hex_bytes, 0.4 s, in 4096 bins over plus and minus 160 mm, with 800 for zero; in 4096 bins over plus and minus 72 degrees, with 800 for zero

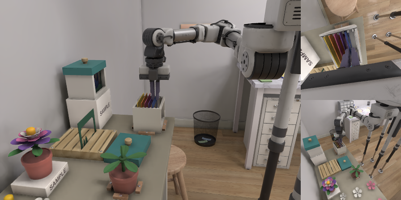R 11 307 837, 1 100 -1, 99 -1 -17, 6. Base. Camera 433, -1 36 93, 100 3 0

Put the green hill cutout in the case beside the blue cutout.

67065173D800800800CC5800800800
